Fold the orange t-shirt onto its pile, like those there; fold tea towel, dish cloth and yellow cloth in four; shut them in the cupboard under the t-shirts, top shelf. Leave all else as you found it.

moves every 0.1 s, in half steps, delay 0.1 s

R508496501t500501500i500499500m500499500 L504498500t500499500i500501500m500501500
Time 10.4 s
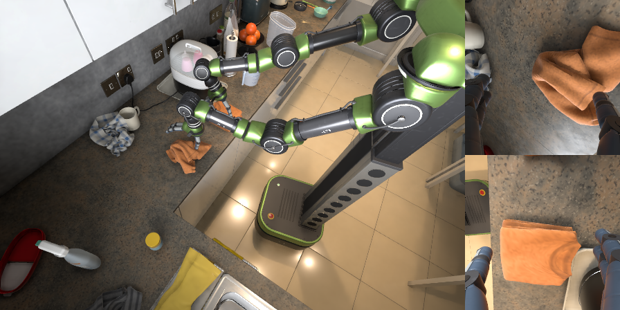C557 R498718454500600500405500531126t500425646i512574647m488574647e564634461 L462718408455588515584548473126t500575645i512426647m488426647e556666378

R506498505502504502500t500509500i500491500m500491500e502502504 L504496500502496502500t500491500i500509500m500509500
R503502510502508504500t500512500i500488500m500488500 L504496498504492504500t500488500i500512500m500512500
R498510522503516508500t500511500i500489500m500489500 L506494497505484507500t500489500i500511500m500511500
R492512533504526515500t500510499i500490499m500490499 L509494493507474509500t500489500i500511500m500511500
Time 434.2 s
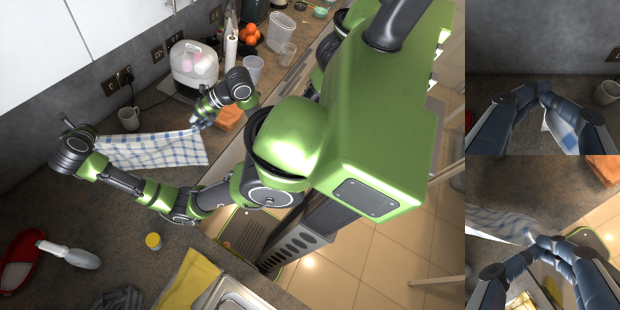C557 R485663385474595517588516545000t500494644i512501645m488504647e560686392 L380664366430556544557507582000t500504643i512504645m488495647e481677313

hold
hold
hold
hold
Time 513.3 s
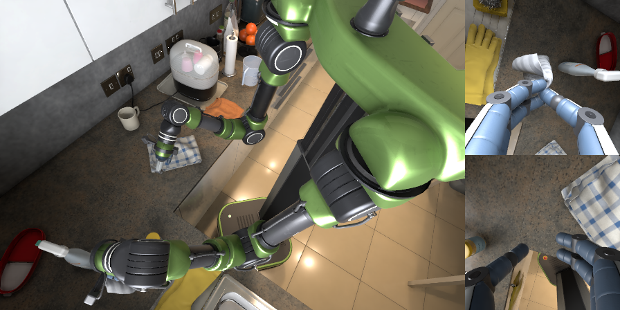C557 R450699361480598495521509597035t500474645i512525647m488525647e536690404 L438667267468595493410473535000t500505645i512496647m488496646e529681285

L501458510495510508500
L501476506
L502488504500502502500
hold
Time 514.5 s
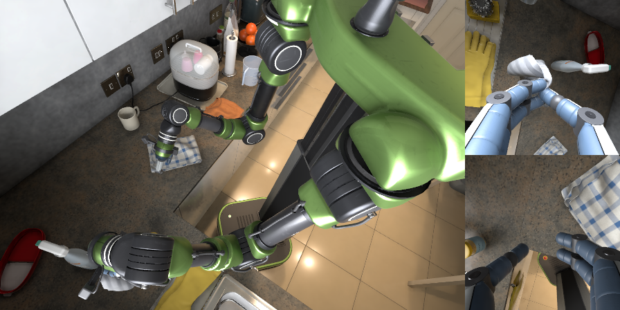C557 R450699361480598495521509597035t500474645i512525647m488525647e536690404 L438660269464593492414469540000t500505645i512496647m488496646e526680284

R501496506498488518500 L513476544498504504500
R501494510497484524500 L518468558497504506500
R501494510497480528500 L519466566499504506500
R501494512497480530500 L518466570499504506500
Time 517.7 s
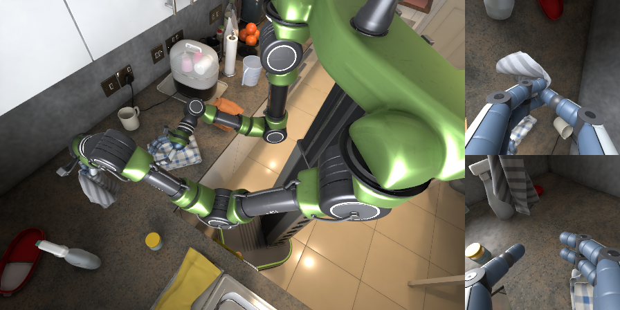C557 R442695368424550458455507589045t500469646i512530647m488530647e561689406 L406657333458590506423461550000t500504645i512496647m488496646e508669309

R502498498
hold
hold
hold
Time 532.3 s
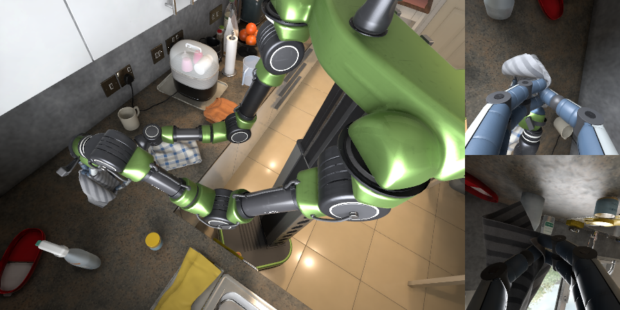C557 R410708342483538409595530495000t500494645i512502647m488502647e522688403 L406657333458590505423461551000t500504645i512496647m488496646e509670309

R504492551525492513500t500528482 L513516495492514499500
R506490557529492515500 L513520495490514499500
R506490557529492515500 L513520495490514499500
R504488555529492515500 L512522497492514499500
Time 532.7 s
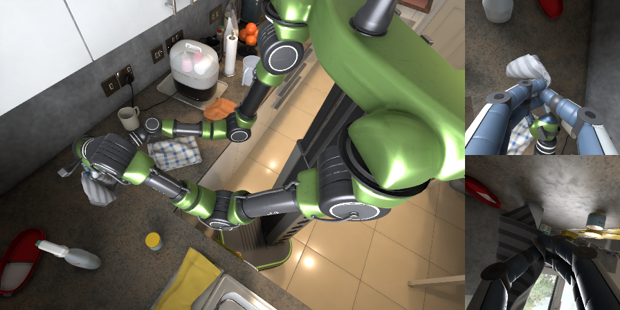C557 R411707350483548414593537503000t500494645i512502647m488502647e523688405 L408660332459591504427464558000t500504644i512496647m488496646e510670308

R504486553529492515500 L512522499492516499500
R502484551529492513500 L512526499492516499500
R505484549529492513500 L514526502490516499500
R503482549531492513500 L514528502490514499500
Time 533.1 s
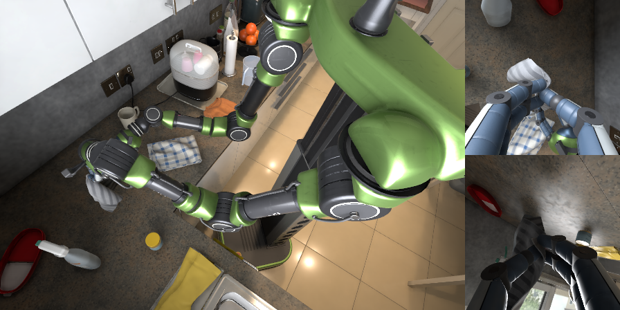C557 R411706360482561423589544515000t500494645i512502646m488502647e523688406 L409664332460591503433468566000t500504644i512496647m488496646e511672307

R505482547531492513500 L514528504492514499500
R505480545531492511500 L512528503492516499500
R505480545529492511500 L511530505492516497500
R505480543529490511500 L513532506490516497500
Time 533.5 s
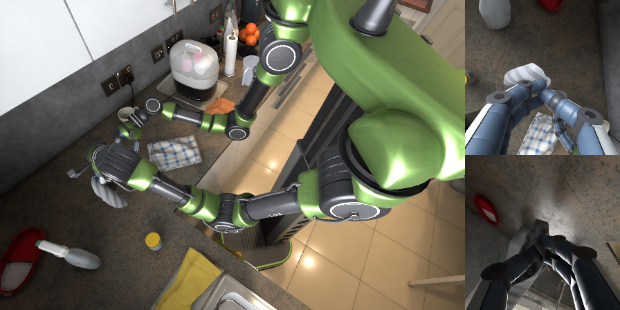C557 R411703369480573435584547527000t500494645i512502646m488502647e522688407 L411670333460592502439472574000t500504644i512496647m488496646e514674307

R504480541529490509500 L513532507490514499500
R504478541531490509500 L513532509492514499500
R504476539531490509500 L513534511492514499500
R506474539531490509500 L513536511492516499500
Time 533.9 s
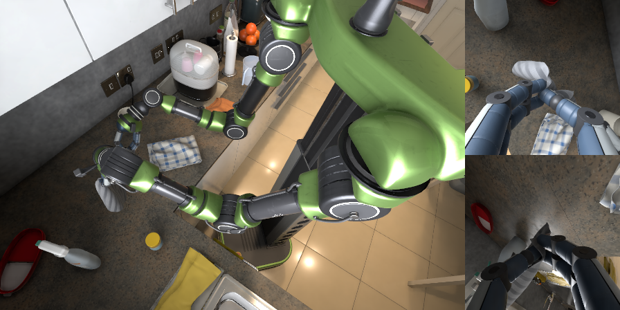C557 R411700377479582448579546541000t500494645i512502646m488502647e520687408 L413676334462592500446477581000t500504644i512496647m488496646e516675307

R506474537531490507500 L513538513490516499500
R506474535532492505500 L512536515490516499500
R504472533532492505500 L512538517490516499500
R504472533532490505500 L514540520492516499500
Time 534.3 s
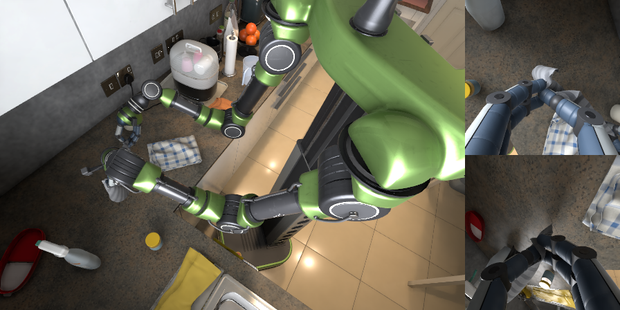C557 R412696385477590463574541553000t500495645i512502646m488502647e518687408 L415682337462593498453483587000t500504644i512496647m488496646e518676308

R505472529530490505500 L512538517492514499500
R506478523524492503500 L510530515494512499500
R504484515516494502500 L507520511496508500500
L506510505
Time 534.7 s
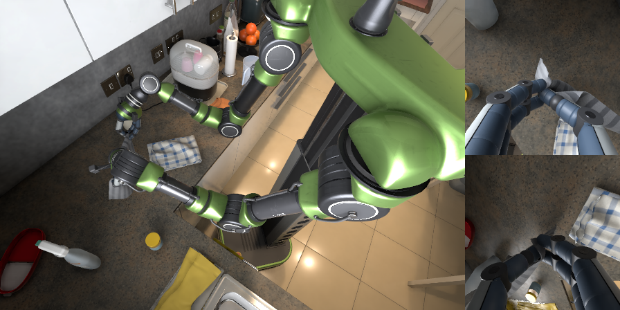C557 R412692390475594478569533564000t500495645i512501646m488502647e514686408 L416689340463593497461487591000t500504644i512496647m488496646e520677309

R502496502504498500500
hold
hold
hold
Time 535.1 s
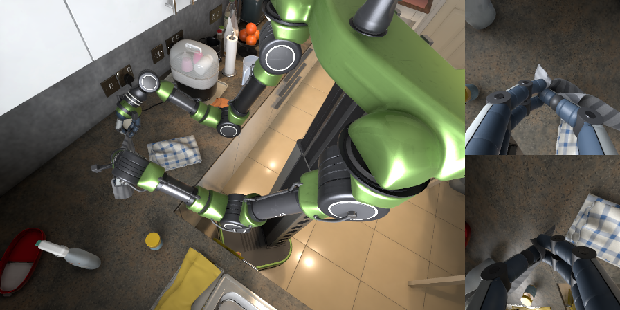C557 R412691392476595481568531566000t500495645i512501646m488502647e513685408 L417691341463593497463488592000t500504644i512496647m488496646e521678309

hold
hold
hold
L502498496
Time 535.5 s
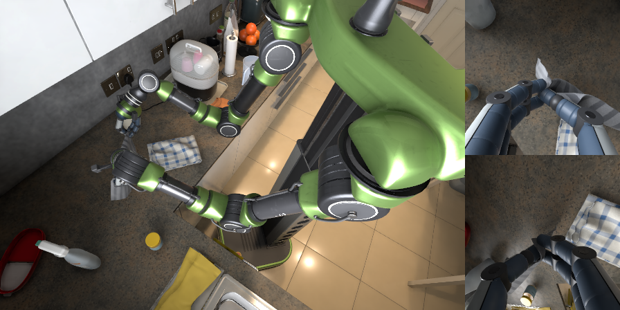C557 R412691392476595481568531566000t500495645i512501646m488502647e513685408 L417691341463593497463488592000t500504644i512496647m488496646e521678309

hold
hold
hold
hold
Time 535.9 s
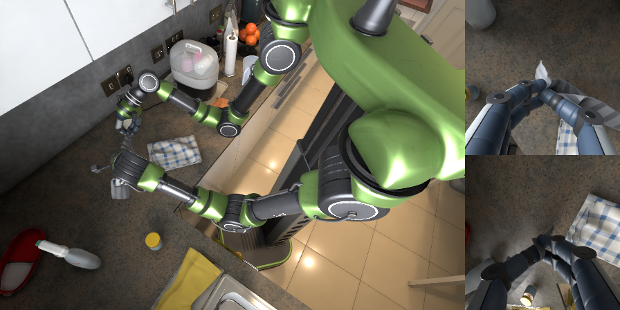C557 R412691392476595481568531566000t500495645i512501646m488502647e513685408 L417691340463593497463488592000t500504644i512496647m488496646e521678309

hold
hold
hold
hold
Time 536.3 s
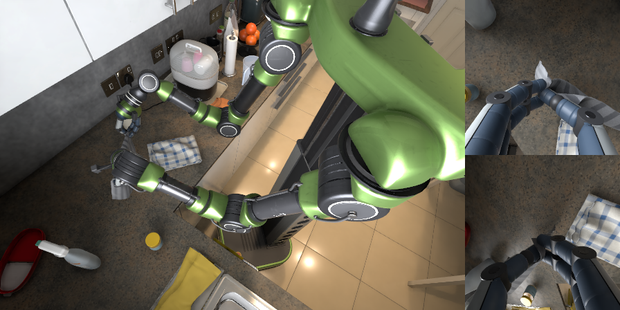C557 R412691392476595481568531566000t500495645i512501646m488502647e513685408 L417691340463593497463488592000t500504644i512496647m488496646e521678309

hold
hold
hold
hold
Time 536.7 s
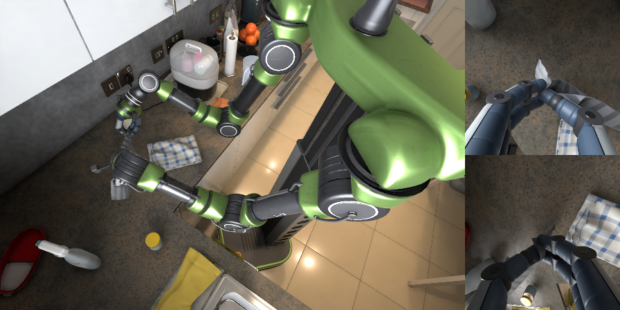C557 R412691392476595481568531566000t500495645i512501646m488502647e513685408 L417691340463593497463488592000t500504644i512496647m488496646e521678309

hold
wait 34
R504496498 L504498498502496500500
R504494498500500502500 L504498498504490498500
R502492498500498502500 L502498498510482497500
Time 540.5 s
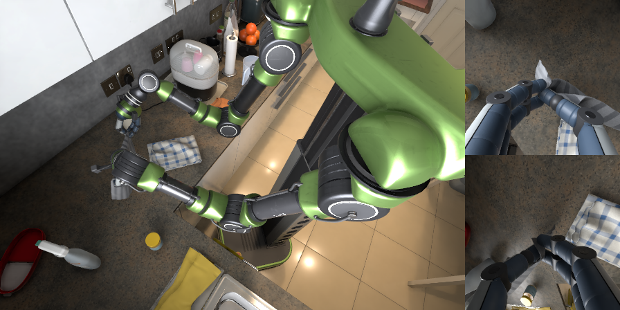C557 R412691392476595481568531566000t500495645i512501646m488502647e513685408 L417691340463593497462488592000t500504644i512496647m488496646e521678309

R502490498502498504500 L502498500515474496500
R502490498502496504500 L502498498517470494500
R502490498 L502498500517468494500
R502490498500496502500 L502498498517468494500
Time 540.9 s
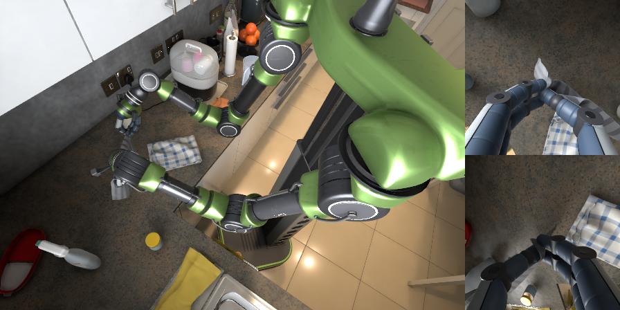C557 R412689391474595481567532567000t500495645i512501646m488502647e514685408 L417691341466594499449482584000t500504644i512496647m488496646e521678309

R502490498502496502500 L502498498517468494500
R504490498502496504500 L502498498517468496500
R504490498502496504500 L502498498517468496500
R504490498500496504500 L502498498517468496500
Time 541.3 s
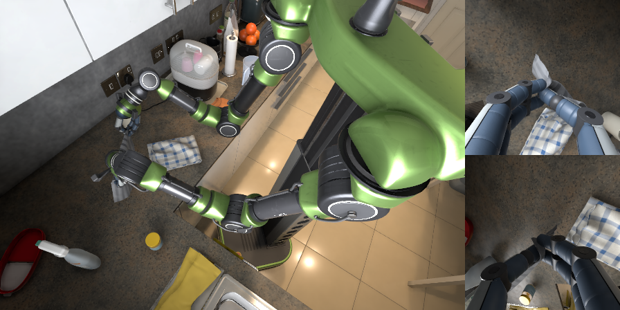C557 R412688391473594481565532569000t500495645i512501647m488502647e513685409 L417691341469595503433477571000t500504644i512496647m488496646e522678309

R502488498 L502498498519468494500
R502488498502496504500 L502498498519468494500
R502490498 L502498498517468494500
R502492498 L502498498513474495500
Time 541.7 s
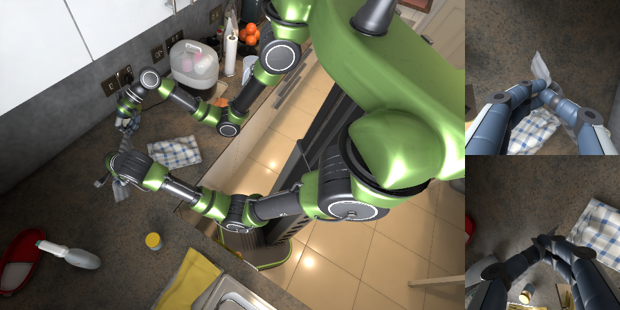C557 R412686391471594481563533570000t500495645i512501647m488502647e513685409 L417691341472596508420472553000t500504644i512496647m488496646e523679309

R502494498500498502500 L502498500510480497500
hold
L504498498
L504498498500498500500
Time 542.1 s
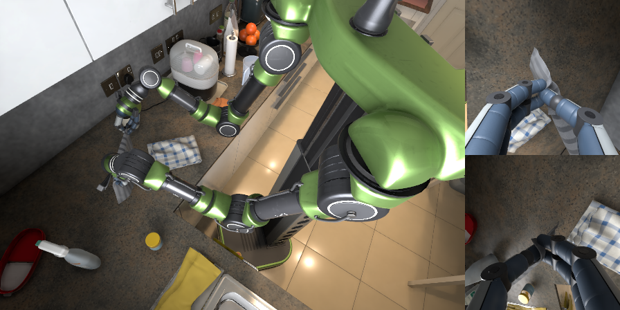C557 R412686391470594481561534571000t500495645i512501647m488502647e513685409 L417691341473596511413471540000t500504644i512496647m488496646e523679309

hold
hold
hold
hold
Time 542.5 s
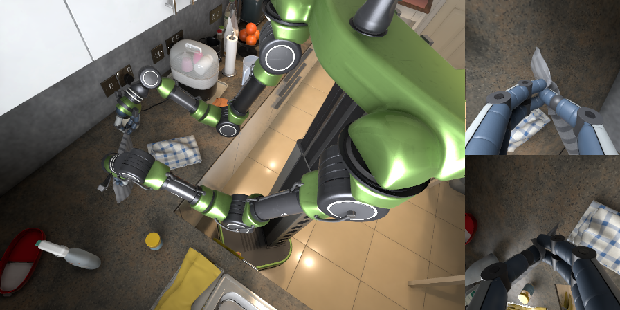C557 R412686391470594481561534571000t500495645i512501647m488502647e513685409 L417691341473596510413471539000t500504644i512496647m488496646e523679309

hold
hold
hold
R498502498 L498504498
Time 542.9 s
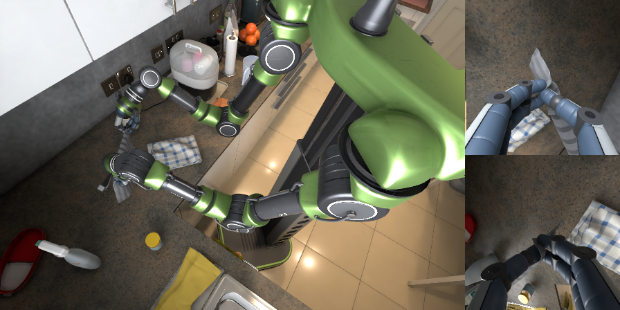C557 R412686391470594481561534571000t500495645i512501647m488502647e513685409 L417691341473596510413471539000t500504644i512496647m488496646e523679309

R492508499502500498500 L492510497500502500500
R484518498 L482520496498504502500
R476526497504498496500 L476528495496506502500
R472532497504498496500 L472534497496506504500
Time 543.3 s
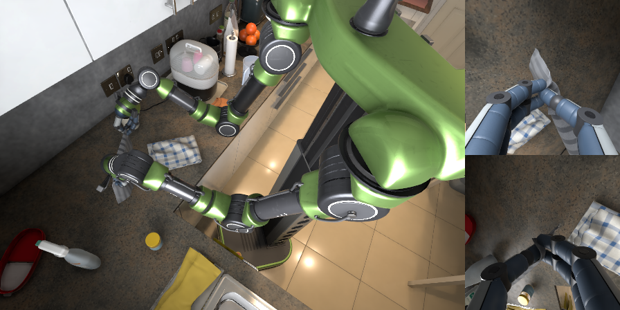C557 R411687391471594481562533572000t500495645i512501647m488502647e512685409 L415692341473596510413471540000t500504644i512496647m488496646e523679309

R470532497504498496500 L470534495496506504500
R470532497504500498500 L470534495496506504500
R470530497 L470530495
R468528495 L468528497498504504500
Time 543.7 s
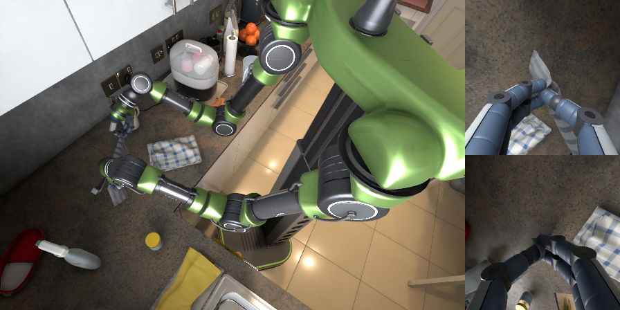C557 R405693391474595484561530573000t500495645i512501647m488502647e508684408 L409699340472596508415471545000t500504644i512496647m488496646e520677309

R468528497 L466526496
R464526496502500502500 L466526496498502504500
R464524496502500504500 L464524494
R464524494 L464524494500502504500
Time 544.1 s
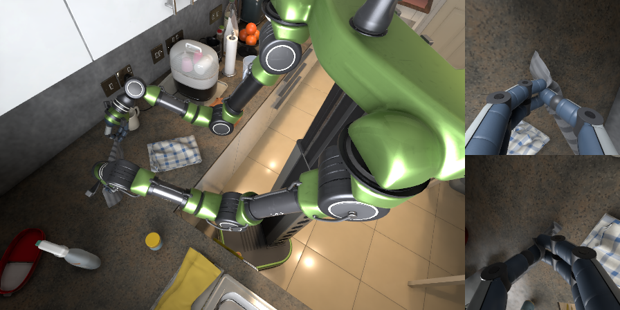C557 R399699390473595484562529573000t500495645i512502647m488502647e505682408 L403704340471595508416471547000t500504644i512496647m488496646e517675309

R464524494500500504500 L464524494
R464524494 L464524494500502504500
R464524496500500504500 L464524494
R464524496 L462522496500502504500
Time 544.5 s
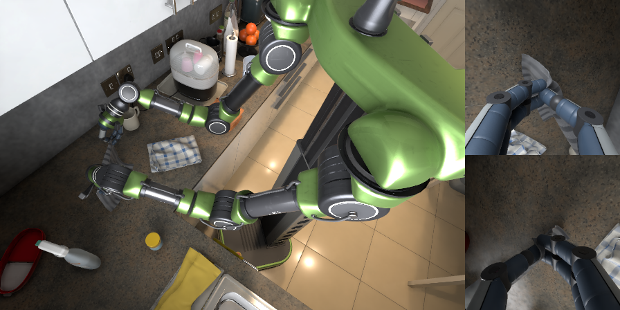C557 R392704390472595484561530573000t500495645i512502647m488502647e501681408 L396709339469595507417470548000t500504644i512496647m488496646e512672309

R464524496500500504500 L462522496500502504500
R462524496 L462522494
R462524496500500504500 L464520494500502504500
R462524496 L464520494
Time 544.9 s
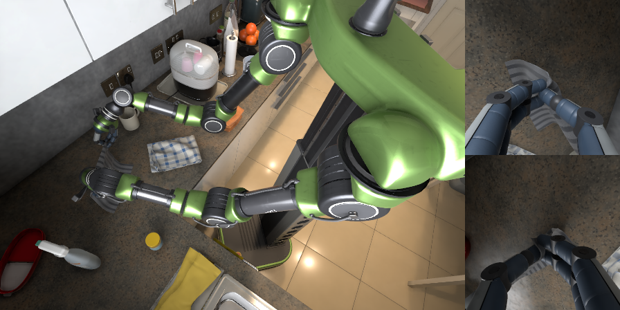C557 R384708389470594484561532573000t500495645i512502647m488502647e497678408 L389713338468594507419469549000t500504644i512496647m488496646e506668310

R464522496500502504500 L464520496498502504500
R464522494 L464520496498502504500
R464522494 L464520496498504504500
R472524497500500504500 L472522497
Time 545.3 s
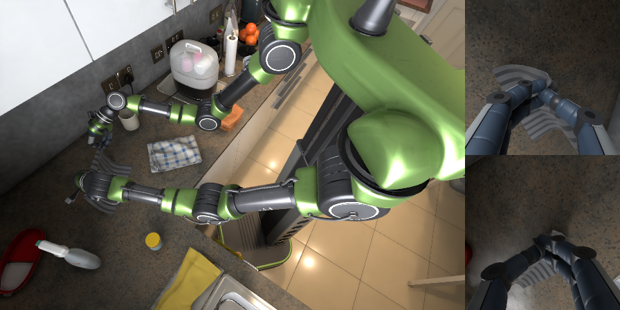C557 R377713388469594484561533573000t500495645i512502647m488502647e492675408 L382717338466594507420468550000t500504644i512496647m488496646e500661310

R482526498 L482522496
R500530500500500502500 L500524496
R514528500502500498500 L516522498500502500500
R530526501502500496500 L532524500500504496500
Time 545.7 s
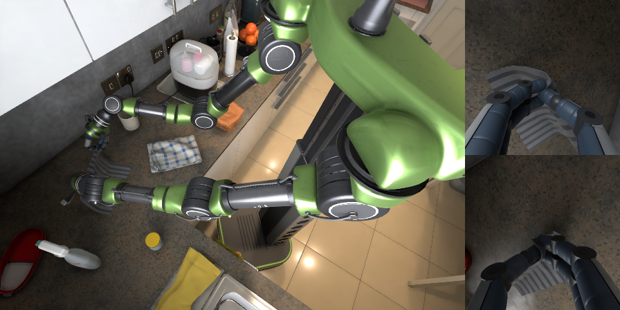C557 R373718388468593484560534573000t500495645i512502647m488502647e489673408 L377722337466594507421467551000t500504644i512496647m488496646e494655311

R538526500501498494500 L540522500501504494500
R542526503501498492500 L544520503501504492500
R540524502501498492500 L544520503499506492500
R540526502501500490500 L542520503499506492500
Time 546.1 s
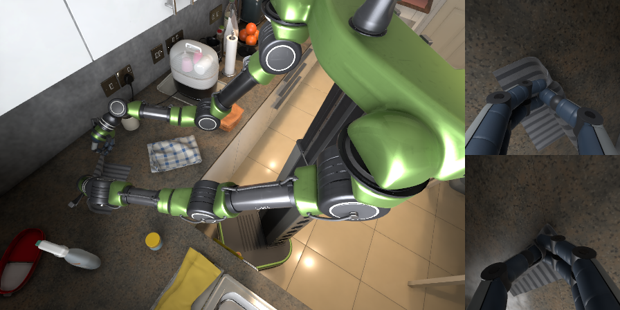C557 R378723388471594484561531573000t500495645i512502647m488502647e492675408 L383727338469595508421470553000t500504644i512496647m488496646e498659310

R540526502501500490500 L540522500499506492500
R540526502501498490500 L540522502499506492500
R538526502501498490500 L538522502499506490500
R532522502501498492500 L534516502
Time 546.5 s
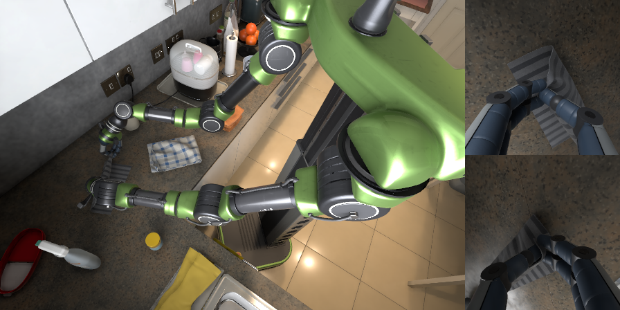C557 R385729389477596485562527574000t500495645i512502647m488502647e496678408 L389731338474596508421474556000t500504644i512496647m488496646e502664310

R524516501501500494500 L526512499501504494500
R516508500 L516506500
hold
hold
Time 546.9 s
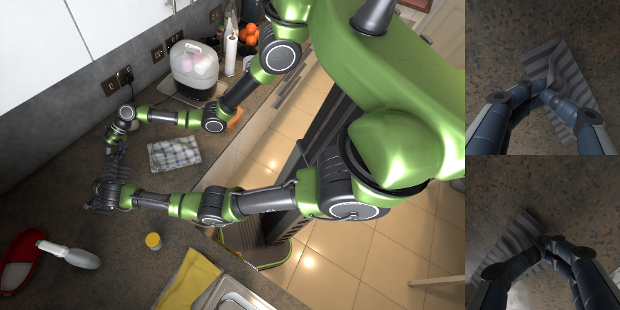C557 R390732390480597485563524574000t500495645i512502647m488502647e499679408 L394734339478597508422477558000t500504644i512496647m488496646e504666309

R502498498
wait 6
R502496498e494502499 L504496498e496502500
Re494510499 Le498512500
Re494520499 Le500522500
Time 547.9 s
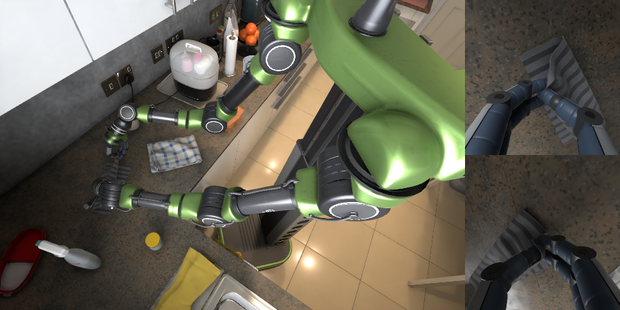C557 R390732390481597485563524574000t500495645i512502647m488502647e499679408 L394734339478597509422477558000t500504644i512496647m488496646e504666309

Re494528499 Le500530500
Re494534499 L502496498e500538500
R502496498e492538501 L502496498e500542500
Re492542501 Le498546500
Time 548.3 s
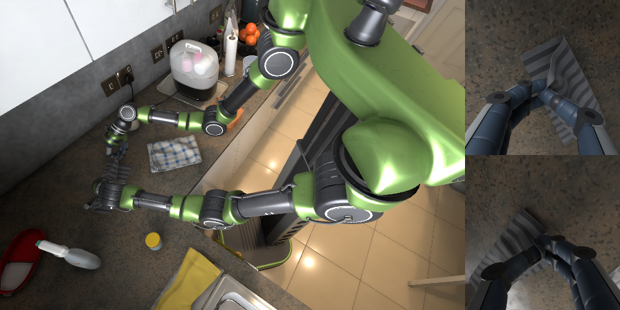C557 R390732390480597485563524574000t500495645i512502647m488502647e499684408 L394734339478597509422477558000t500504644i512496647m488496646e505672309

Re490544501 Le498546500
Re490544501 Le496548500
Re488544501 Le496546500
Re488542501 Le494544499
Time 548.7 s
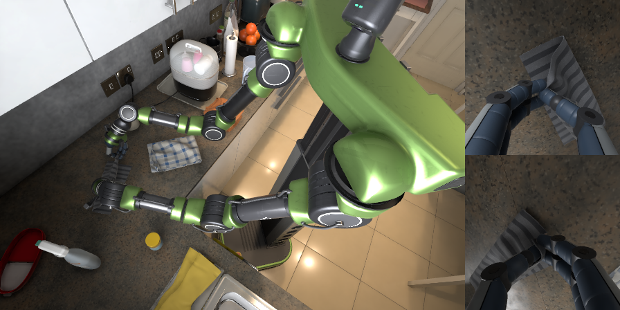C557 R390732390480597485563524574000t500495645i512502647m488502647e498692408 L394734339478597509422477558000t500504644i512496647m488496646e506681309

Re486542500 Le494542501
Re486538500 L502498498e492538501
Re488534501 Le492534501
R502500498e488526501 L502498498e492526501
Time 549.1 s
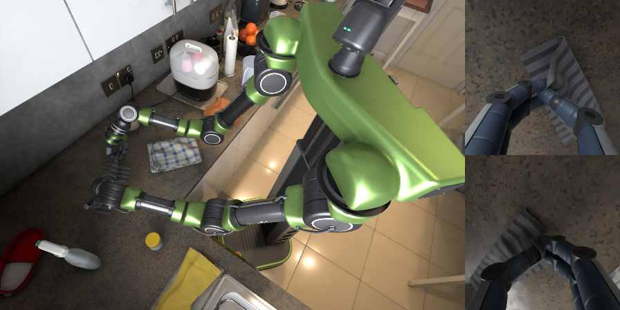C557 R390732390480597485563524574000t500495645i512502647m488502647e497700408 L394734339478597509422477558000t500504644i512496647m488496646e506689309

Re490520501 Le494520501
L502500498
hold
hold
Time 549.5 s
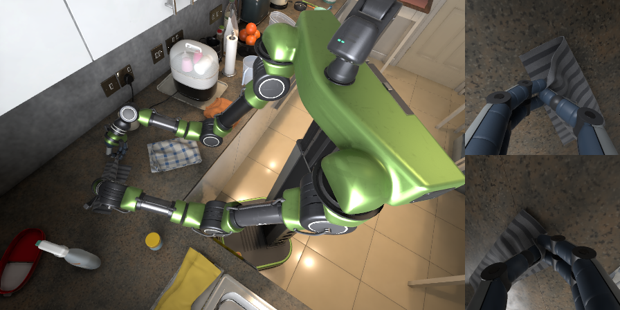C557 R390732390480597485563524574000t500495645i512502647m488502647e496704408 L394734339478597509422477558000t500504644i512496647m488496646e505694309

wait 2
R500494498 L498494498
R496490498502502502500 L492488497500502504500
R493482493504504502500 L485480494501504506500
R489478491506506505500 L479476492501508510500
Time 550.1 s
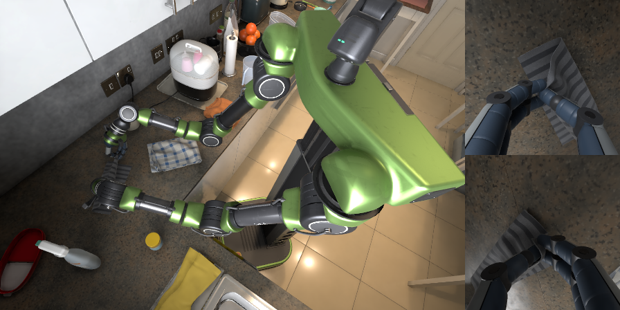C557 R389731389480597485563524574000t500495645i512502647m488502647e495704408 L393733339477597509423477559000t500504644i512496647m488496646e505693309

R487474491506508505500 L475470491501508510500
R487474491506508505500 L473468491501508512500
R487472491506508505500 L473470493501508512500
R485474490506508505500 L473474493501508512500
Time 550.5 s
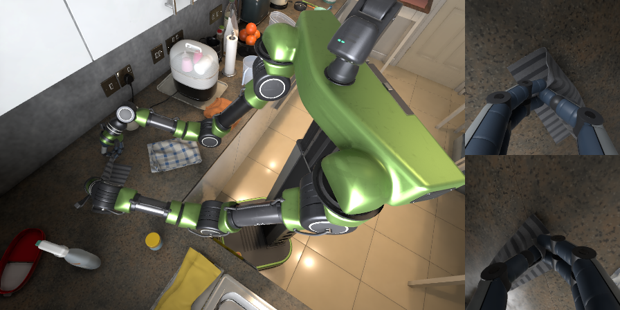C557 R386727388477597490566523571000t500495645i512502647m488502647e494703407 L388728337472595510427472562000t500504644i512496647m488496646e502691308

R483478492505510507500 L471482493501508512500
R483484492503510506500 L467488492500506514500
R483488492501510506500 L465498492500506514500
R481490490499510506500 L464504494498506514500
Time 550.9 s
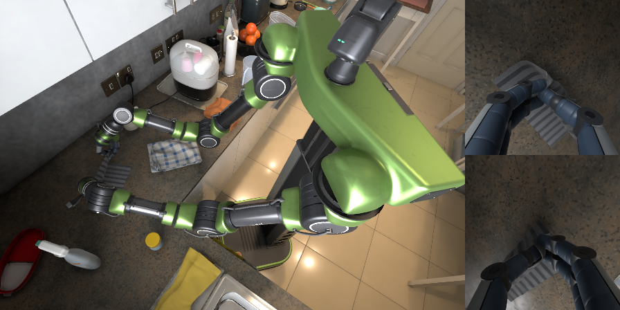C557 R383724387473596494569524568000t500495645i512502647m488502647e492702405 L382725336465593512432466565000t500504644i512496647m488496646e499688307

R481492492499510506500 L462506494498506516500
R481494492499508508500 L462508494500506516500
R481494492499508508500 L462508494500504516500
R481494492497510508500 L464506494500504514500
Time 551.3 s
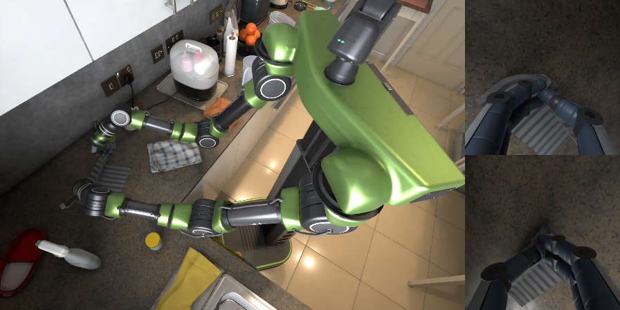C557 R379723385469595495572527564000t500495645i512502647m488502647e491702404 L374726335457589513438461568000t500504644i512496647m488496646e496685307

R483494492497510506500 L466508494498506514500
R487496493497510506500 L471508493496510514500
R495500493498510504500 L485512492493514511500
R505508494498512502500 L499514494491518507500
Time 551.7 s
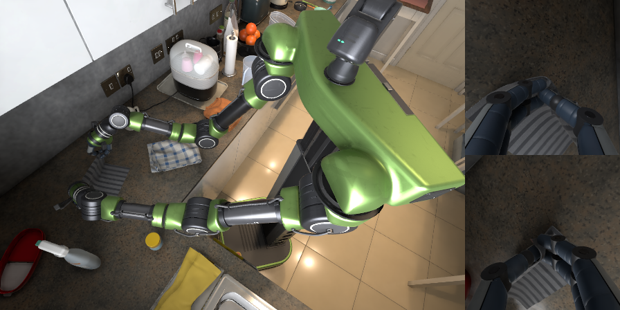C557 R375722384466594495575530559000t500495645i512502647m488502648e490701403 L368728335451586513444457571000t500504644i512496647m488496646e492680306

R519514494496512498500 L515514494490520503500
R527518495496512496500 L525512495488524501500
R533520496495512493500 L533512494486524496500
R535524494495510493500 L535512492485526494500
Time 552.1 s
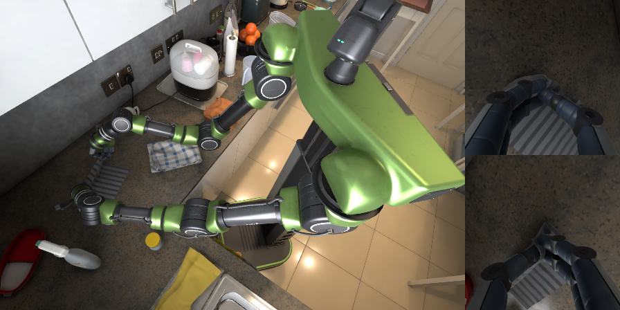C557 R378725383467594495579531553000t500495645i512502647m488502648e493703402 L369731334451586514455461580000t500504644i512496647m488496646e491679305

R537524494495510491500 L535512492485526494500
R535524494495510491500 L535512492487524494500
R529518495497510492500 L531510493489520495500
R523514496497508494500 L525506495492514495500
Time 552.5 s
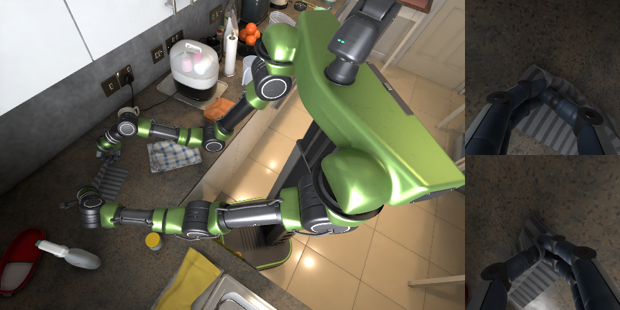C557 R384730382471596494584528547000t500495645i512502647m488502648e497705402 L375734333456589513467470589000t500504644i512496647m488496646e492680304

R514506498 L514502498496508498500
L508500499498504500500
hold
hold
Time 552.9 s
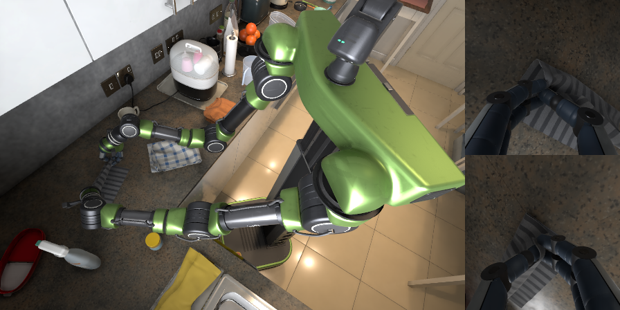C557 R386731382473596494586527544000t500495645i512502647m488502647e499706402 L377735332458590513471473592000t500504644i512496647m488496646e492681303

hold
hold
hold
L504496500
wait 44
R502498498 L500498498496502502500
R503500494500502500500 L498500498494504501500
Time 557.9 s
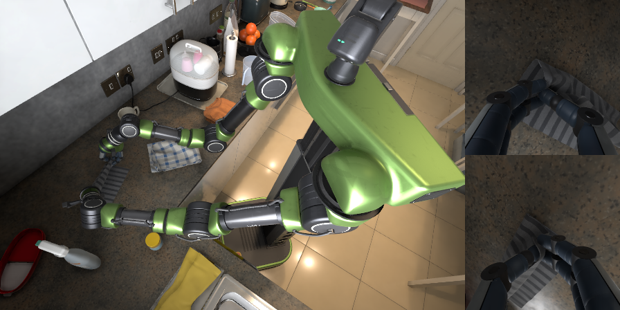C557 R386731382473596494586527544000t500495645i512502647m488502648e499706402 L377735332458590513471473592000t500504644i512496647m488496646e493681303

R503502492500504500500 L494502495487508505500
R503504488500504500500 L491504493485510506500
R503504488500506500500 L489504493481512508500
R504504486500506498500 L489504493481510508500
